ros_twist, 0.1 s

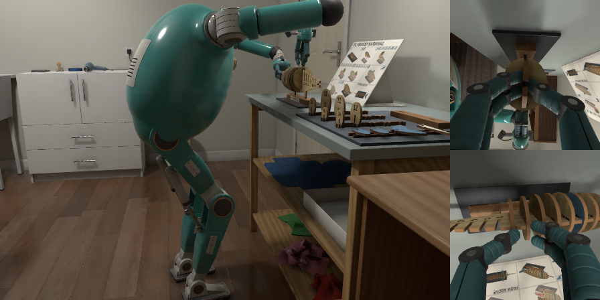R 480 -48 978, 5 17 -98, 22 96 17, 14, tips 0 -15 145, 12 16 147, -12 16 147. L 530 161 904, -20 -86 -47, 97 -23 1, 0, tips 0 9 145, 12 -8 146, -12 -8 146. Base. Camera -442 -1494 1017, 35 90 -24, 93 -37 -1

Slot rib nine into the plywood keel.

right_twist: {linear: {x: 0.000, y: -0.017, z: -0.042}, angular: {x: 0.00, y: 0.00, z: 0.00}}
right_gripper: {position: 0.016}
right_thumb: {thumb_x: 0.000, thumb_y: -0.017, thumb_z: -0.001}
right_index: {index_x: 0.000, index_y: 0.000, index_z: 0.000}
right_middle: {middle_x: 0.000, middle_y: 0.000, middle_z: 0.000}
left_twist: {linear: {x: 0.000, y: 0.000, z: 0.000}, angular: {x: 0.00, y: 0.00, z: 0.00}}
left_gripper: {position: 0.000}
left_thumb: {thumb_x: 0.000, thumb_y: 0.000, thumb_z: 0.000}
left_index: {index_x: 0.000, index_y: 0.000, index_z: 0.000}
left_middle: {middle_x: 0.000, middle_y: 0.000, middle_z: 0.000}
cmd_vel: {linear: {x: 0.000, y: 0.000}, angular: {z: 0.00}}
